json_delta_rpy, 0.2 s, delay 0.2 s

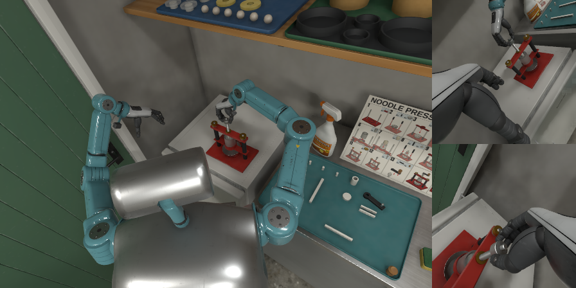R 618 -128 192, -1 0 -100, 64 77 -1, 21, tips 15 26 124, 24 62 125, 6 62 125. L 552 198 271, 0 0 -100, -50 86 0, 96, tips 15 12 123, 21 -106 124, 4 -106 125. Base. Camera -199 -162 986, 65 8 -76, -5 -99 -15

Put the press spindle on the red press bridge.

{"right": {"position": {"x": -0.2, "y": -0.1, "z": -1.0}, "rotation": {"roll": -0.1, "pitch": 0.1, "yaw": -7.8}, "grip": 0.06}}
